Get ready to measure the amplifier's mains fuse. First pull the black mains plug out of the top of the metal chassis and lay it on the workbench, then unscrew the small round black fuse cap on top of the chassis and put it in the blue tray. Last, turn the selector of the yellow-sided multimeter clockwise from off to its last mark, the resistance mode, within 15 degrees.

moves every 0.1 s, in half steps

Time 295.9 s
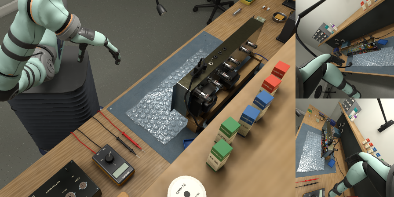C553 R462636383500600500600500503080t513490603i518589604m503590605e393648371 L455619479500600500400500497081t513510603i518411604m503411605e413617538

R497496502 L497498502
R494490502e491488505 L494490502
R491474502499500498500e473464511 L491474502e488476497
R490456503e467442513 L490458503500500497500e476456499
R490448503e474436513 L490450503e473448496
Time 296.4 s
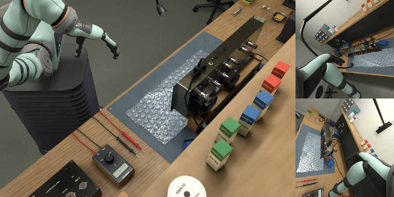C553 R461630382500600500600500503080t513490603i518589604m503590605e389640373 L454614479500600500400500497081t513510603i518411604m503411605e409611537

R495452504e483440511 L495454504e477452493
R502464503e488450504 L505464503498500501500e485456497
R510482503e496468501 L510480503e493472498
R510496502501500502500 L510496502e499490498
hold
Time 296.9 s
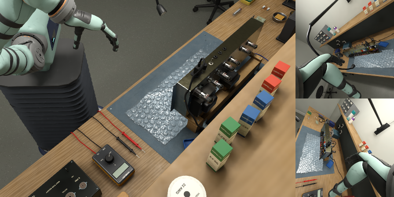C553 R461623383500600500600500503080t513490603i518589604m503590605e386629375 L454607479500600500400500497081t513510603i518411604m503411605e405602537

L498496504500500500500
hold
hold
R493496501
R496502495502502499500
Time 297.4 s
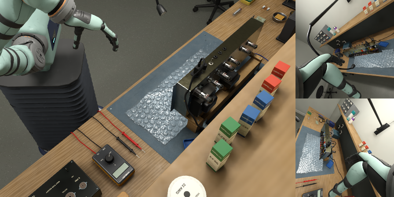C553 R461623382500600500600500503080t513490603i518589604m503590605e386629375 L454607479500600500400500497081t513510603i518411604m503411605e405602537

R496512485504508502500
R493526472508512507500
R492540461512516508500
R495554458516520510500e498538468
R500570462517522515500
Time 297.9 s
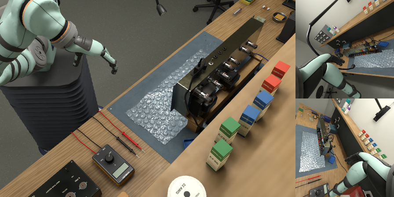C553 R461635373493599512599508489080t513490603i518589604m503590605e385637368 L455607479500600500400500497081t513510603i518411604m503411605e405602537

R510584471518520519500
R521596488516518523500e532560464
R533602509512514524500e546562468
R546602538506508526500e562558478
R552596566498504527500e578550489
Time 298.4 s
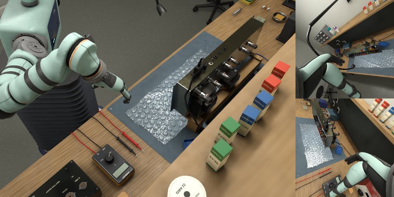C553 R469663375474593525592532478080t513490603i518589604m503590605e395653360 L455607479500600500400500497081t513510603i518411604m503411605e405602537

R554582590490500523500e589536503
R552566610482496519500e596520518
R545550623473494514500e600502532
R534534626463492504500e592482544
R522518621456490497500e583466556
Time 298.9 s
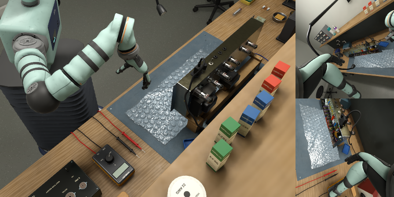C553 R482679406461592499589537473080t513490603i518589604m503590605e422655366 L455607479500600500400500497081t513510603i518411604m503411605e405602537

R511504609453490489500e572452565
R505494596452492482500e558444569
R500486580454492478500e541436570
R494482563456494474500e525436567
R493476549460496473500e515442560
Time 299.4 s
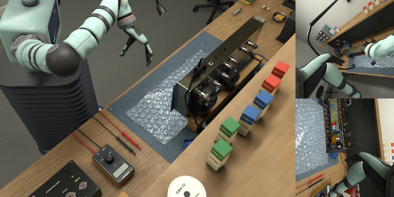C553 R484677426480587456595506469080t513490603i518589604m503590605e435639385 L454607479500600500400500497081t513510603i518411604m503411605e405602537

R493476536467496475500e507450553
R494478525473496478500e499458544
R494480515478496482500e498468535
R495484509487498487500
R495490507495500494500
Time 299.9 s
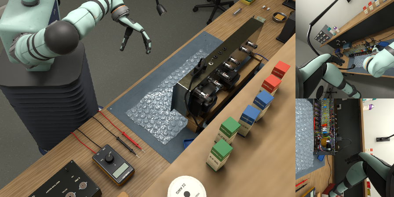C553 R483672431496578438595483472080t513490603i518589604m503590605e435628396 L454607479500600500400500497081t513510603i518411604m503411605e405602537

hold
hold
R498498501
hold
hold
hold
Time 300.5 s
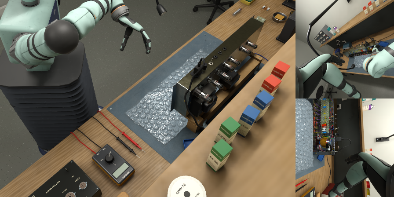C553 R483672431496578438595483472080t513490603i518589604m503590605e435628396 L455607479500600500400500497081t513510603i518411604m503411605e405602537

R495494504
hold
R495494504
hold
hold
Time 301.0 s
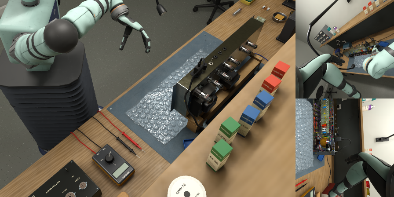C553 R483672431496578438595484472080t513490603i518589604m503590605e435627397 L454607479500600500400500497081t513510603i518411604m503411605e405602537

R503498500
R525502503t500504501i500498501m500499500e512506508
R552504504t500513503i500492502m500495500
R579508506t500503501i500496501m500496500
R597510507t500513502i500491502m500493500
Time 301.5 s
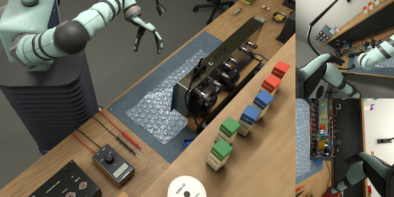C553 R497674432495578438595484472075t513497605i518583606m503586605e440631399 L454607479500600500400500497081t513510603i518411604m503411605e405602537

R604512509t500499499i500500499m500498500
R604512509499498498500t500505500i500497500m500498500
R602510508t501520500i500487501m500492500
R600510507t500500499i500498499m500495500
R599510505t500497499i500500499m500496500
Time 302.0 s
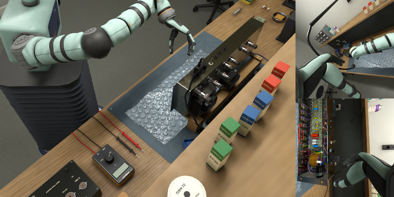C553 R526677433494578438595485472055t513508606i518575606m504578605e455647411 L454607479500600500400500497081t513510603i518411604m503411605e405602537

R595510506t499492499i500502499m500498500
R575510507t500507500i500496501m500495500
R551506506t500499499i500499500m500498500
R525500503t501509500i500494500m500497500
Rt500496499i500502499m500501500
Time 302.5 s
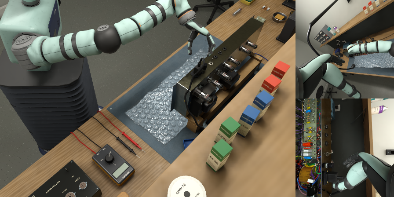C553 R542680434495578438595484472052t513508605i518572606m504574605e460655425 L455607480500600500400500497081t513510603i518411604m503411605e404602537

hold
hold
Rt500497500
hold
R498502494t500506500i500495500m500495500
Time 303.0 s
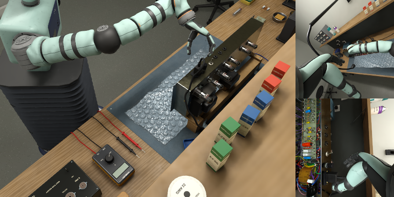C553 R542680434496578438595484473060t513503604i518576605m504575605e460655425 L455607479500600500400500497081t513510603i518411604m503411605e405602537

R495514481t500505500
R495524471t500505500i500495500m500495500
R496528470t500505500i500495500m500495500
R496530473i500495500m500495500
R494528477t500501500i500499500m500499500
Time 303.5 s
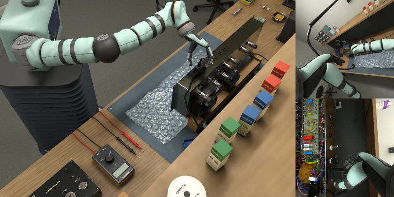C553 R541687427496578438595483473044t513511604i518568605m504568605e460658417 L454607479500600500400500497081t513510603i518411604m503411605e405602537

R495518484t500509499i500494499m500497499
Rt500501500i500498500m500498500
R497498500t500504500i500495500m500495500
Rt500503500i500496500m500496500
Rt500504500i500496500m500495500
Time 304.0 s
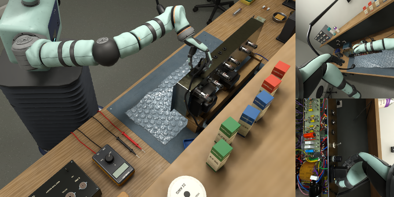C553 R541690425496578438595483473034t513516604i518562605m504563605e460660415 L454607479500600500400500497081t513510603i518411604m503411605e404602537

Rt500504500i500496500m500495500
Rt500504500i500496500m500495500
Rt500504500i500496500m500495500
Rt500504500i500501500m500495500
Rt500504500m500495500
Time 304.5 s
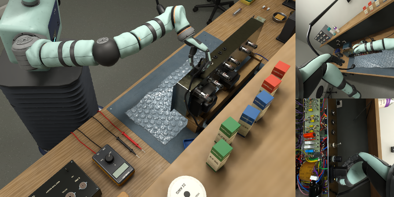C553 R541690425496578438595484473023t513521604i518559605m504555605e460660415 L455607479500600500400500497081t513510603i518411604m503411605e405602537

Rt500499500m500495500
Rt500506498i500496499m500498499
R497494502t501518494i500487497m500494497
R497490502t502523492i499485496m500493496
R495484504
R495480504t502524491i499485495m500492496
R495472504t501527489i500483494m500491496
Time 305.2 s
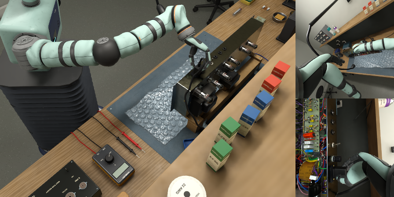C553 R541689425495578438595484473018t515524604i517556605m503553605e460659415 L455607479500600500400500497081t513510603i518411604m503411605e404602537

R494464505t501530486i500482493m500491496
R494460505i500484494
R495468504t502531486i499482494m501489496
R498476501
R500488500
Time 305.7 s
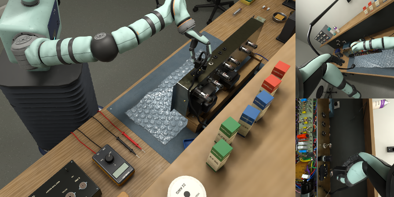C553 R541681425496578438595483473016t514525604i518555605m503553605e459656416 L454607480500600500400500497081t513510603i518411604m503411605e404602537

hold
hold
hold
hold
hold
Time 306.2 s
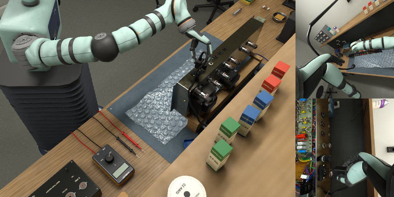C553 R541681425496578438595483473016t514525604i518555605m504553605e459656416 L454607479500600500400500497081t513510603i518411604m503411605e404602537

hold
hold
hold
R479492483500500497500t501528488i499484494
R460490463499502496500t501526490i499485495m500490496
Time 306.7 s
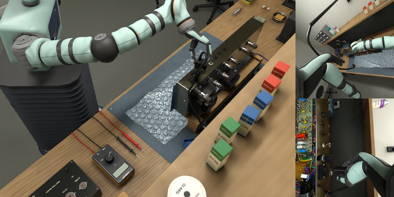C553 R540681423496578438595483473016t513525604i518555605m504553605e459655413 L455607480500600500400500497081t513510603i518411604m503411605e405602537

R444488443499502493500t500524490i499486495
R434486430501502492500t501523491i500487496m501491497
R428488427501502492500i500488496
R428492427501504492500t501522492
R431500427501504489500
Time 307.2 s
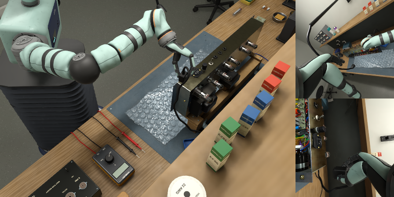C553 R523679405502578438592475471017t512524604i518555605m504553606e446652388 L454607479500600500400500497081t513510603i518411604m503411605e405602537

R434508427501504489500t501521492i499489496
R434516427502506486500t502521492
R434524427502506483500
R437534430502506483500
R440544435501506482500
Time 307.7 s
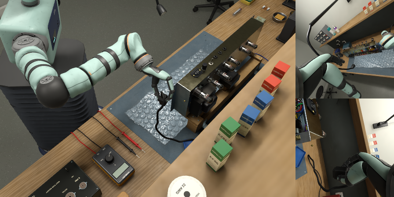C553 R506686384511578439587462468017t512524604i517554604m504553606e425655368 L454607479500600500400500497081t513510603i518411604m503411605e405602537

R452560449501506479500
R464576465502506478500
R480588485502508478500e498526491
R493594503502508478500e527530504
R500596513501506479500e542540510
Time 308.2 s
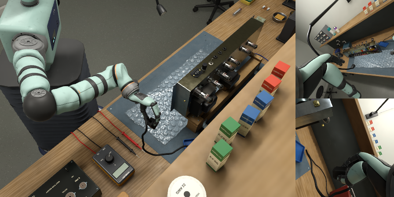C553 R499708376524576439574445462017t512524604i517554604m504553606e420662363 L454607479500600500400500497081t513510603i518411604m503411605e405602537

R501596514501504479500e546550512
R501594517502504480500t503521493i500490497
R497594518500504484500
R495590519501502489500
R495586519502500493500
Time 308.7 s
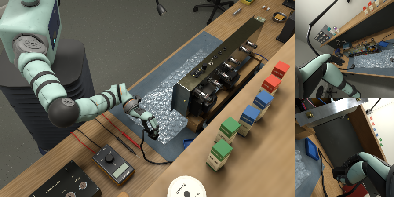C553 R499735380534571439563434459017t512524604i518554605m504553605e431678367 L455607479500600500400500497081t513510603i518411604m503411605e405602537

R494568515500500497500e523550520
R495548509499500498500t503522492m499493497e514538514
R497532505e505530506
R498520501e500524503
R498508501502500499500
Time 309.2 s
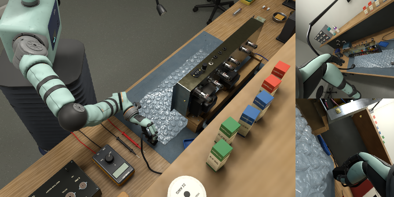C553 R499749382535570438562433459017t513524604i518554605m503552605e434689370 L455607479500600500400500497081t513510603i518411604m503411605e405602537

hold
hold
hold
hold
hold
R498496501
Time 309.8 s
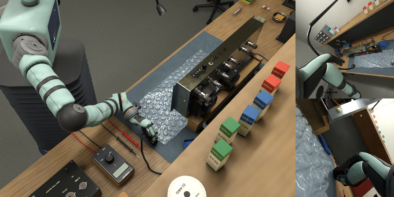C553 R499749382536571439562433458017t513524604i517554605m503552605e434689370 L455607479500600500400500497081t513510603i518411604m503411605e405602537

R500496500
hold
hold
hold
Rt501511497i500495499m501497499
Rt500501500i500499500m500499500
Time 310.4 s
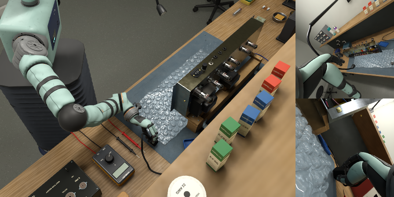C553 R499749382536571439562433458017t513523604i518555605m503552605e434689370 L454607479500600500400500497081t513510603i518411604m503411605e405602537

Rt500499500i500501500m500501500e496508498
Rt500499500i500502500m500502500
Rt500499500i500503500m500503500
R497492505t500498500i500503500m500503500
R495474517t500491499i500509500m500510500
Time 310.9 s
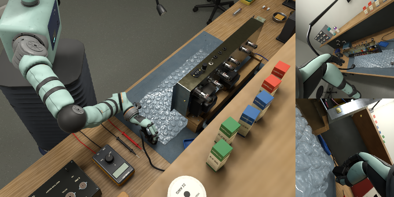C553 R499749382536571439562433458023t512520605i518557605m503555605e433690370 L455607479500600500400500497081t513510603i518411604m503411605e405602537

R496456527t501489499i500509500m500510500
R493446533t501491499i500506500
R493438536501500502500i500501500m500502500
R493428536505500503500t500501500m500501500
R492418537511502507500t500505501i500498501m500499500
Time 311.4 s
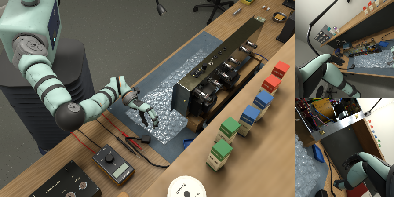C553 R498734391535573441563435457042t513510604i518565605m503565605e433686369 L454607479500600500400500497081t513510603i518411604m503411605e405602537

R490408539516502510500t500508500i500497500m501498500
R489402537519502511500t500503500i500499500e501450502
R493398539522502511500t500503500i500497500e505442506
R498400540522502511500t500509499i500494499m500497499
R511402540523502512500t500502500i500499500m500499500
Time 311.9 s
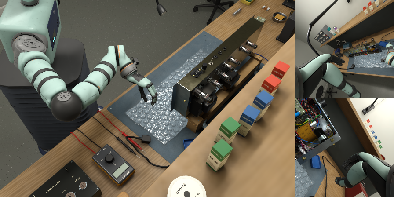C553 R496709401526585455568451445031t513518604i518561605m504562605e433672370 L454607479500600500400500497081t513510603i518411604m503411605e405601537

R527406540523502512500t500508499i500495499m500496499
R545414541523500512500t499497501i500502501m500500501
R557422539523500512500
R567430536522502511500
R574436535519502511500
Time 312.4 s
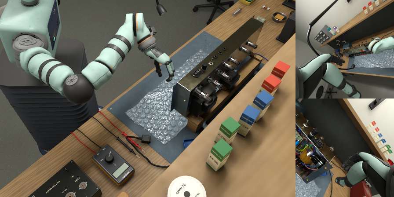C553 R512685413512596477572475435030t512518605i518561606m504561606e442663379 L455607479500600500400500497081t513510603i518411604m503411605e405601537

R578442537519500511500
R581450537519500508500t500499500
R585470539518500506500
R589494541515502506500
R588514542512502506500
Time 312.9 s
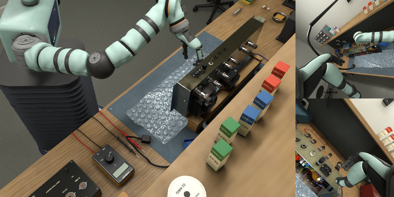C553 R535677424502600494573494432031t512517605i518561606m504561606e457662403 L454607479500600500400500497081t513510603i518411604m503411605e405601537

R581528540511500504500
R561528531507500502500
R540520522504500499500
R520508509
hold
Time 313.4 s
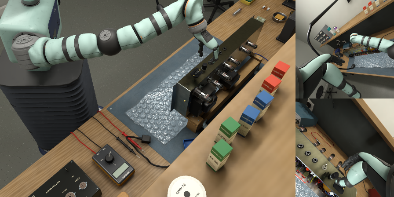C553 R548682431499600501573501432031t512517605i518561606m504561606e462660427 L455607480500600500400500497081t513510603i518411604m503411605e404601537

hold
hold
hold
R496500501
R494508502t500504499i500496499m500498499
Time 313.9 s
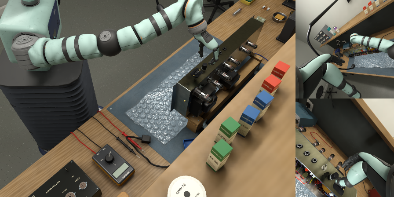C553 R549683431500600500573500432031t512517605i518561606m504561606e462660427 L455607479500600500400500497081t513510603i518411604m503411605e405601537

R493524501t501509499i500494499m500497499
R493534501498500501500t500504500i500497500m500499500
R494536499t500499500i500501500
R494526499500502500500t500502500i500497500m500496500
R496510501t500504500i500495500
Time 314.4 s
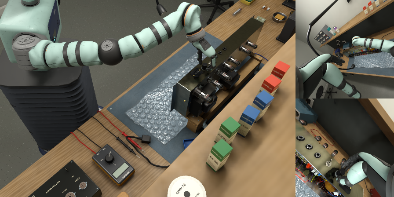C553 R548691430500600499572500431021t513522604i518556605m504558605e462666422 L455607479500600500400500497081t513510603i518411604m503411605e405601537

Rt500504500m500495500
Rt500503500i500495500m500495500
Rt500504500i500497500m500495500
Ri500500499m500495500
Rt500499500i500500499m500495500
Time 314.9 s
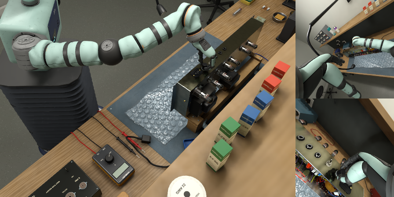C553 R548691430500600500572500431013t513526605i518553605m504551605e462666422 L454607479500600500400500497081t513510603i518411604m503411605e405601537

Rt500501500i500497500m499500500
Rt500507498i500494499m500499499
Rt501511497i500492498m500499498
R494496502500488500500t501508498i499494498
R494496502500464500500t501509497i499494498m500498499
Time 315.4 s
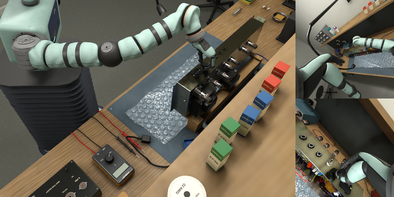C553 R548692431500600499577500436011t513528604i518552606m503551605e462667420 L455607480500600500400500497081t513510603i518411604m503411605e405601537

R496496501500442500500i499492498
R496496501500430500500
R496496501500424500500t499508498
R497496502501422502500t498508498i500491497
R497496502501422502500
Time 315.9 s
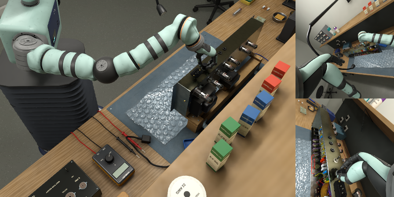C553 R548691430499600499600501500011t515528604i518552606m503550605e460671406 L454607479500600500400500497081t513510603i518411604m503411605e405601537

R497496502500422500500
R496496501500428500500
R496496501500436500500t499511496i499492497m500497499
R496498501500454500500t500506499i500496499m500498500
Rt501500500i500501500m500499500
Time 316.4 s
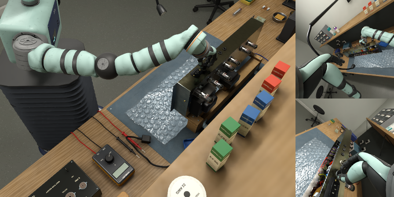C553 R548691430500600500585500553011t512527605i518552605m503551605e461671410 L454607479500600500400500497081t513510603i518411604m503411605e405601537

Rt501499500m500501500
Rt501498500i500502500m500502500
R496496501499516498500t500498500i500502500m500503500
R496496501499546498500t500497500i500503500m500503500
R495496504500572500500t500496500i500504500m500505500
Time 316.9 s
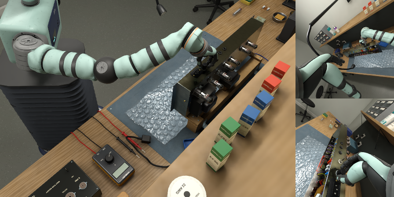C553 R548691430500600499595501531018t513524605i518555606m503554605e460672407 L455607479500600500400500497081t513510603i518411604m503411605e405601537

R495496504500588500500
R495496504500596500500m500503500
R498496504500598500500t500499500
R498496504499594498500
R497496502499584498500
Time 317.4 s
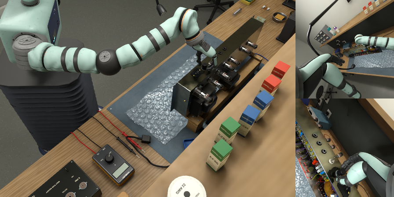C553 R548692430500600500585500447024t513521605i518558606m503558605e461669413 L455607479500600500400500497081t513510603i518411604m503411605e405601537

R497496502499560498500t500506500i499494500m500495500
R494496502499530498500
Ri500494500m500495500
Rt500505500i500493500m500495500
Rt499500500i500498500m500495500
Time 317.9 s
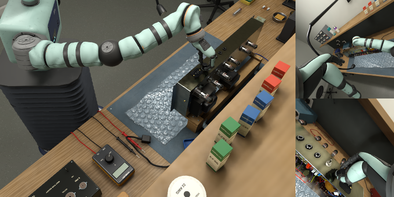C553 R548691430500600499572499431013t513526605i518552607m503551605e463667421 L454607479500600500400500497081t513510603i518411604m503411605e405601537

Ri500499499m500495500
Rm500495500
Rt500506498i500493498m501499499
Rt501511497i499490498m501499499
R495496504500486500500t501512496i499489497m501498498
